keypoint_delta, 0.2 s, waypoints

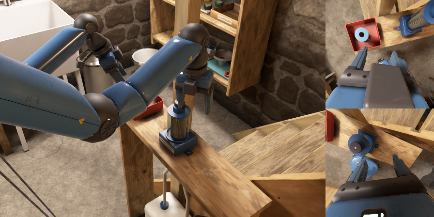R 94 558 708, 8 99 7, 92 -4 -40, 72. L -139 591 900, 42 91 8, 19 0 -98, 70. Base. Camera 781, 0 63 78, 100 0 0

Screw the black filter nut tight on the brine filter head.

R522502447512501509511495509 L501500500498501500499500500 B500500500
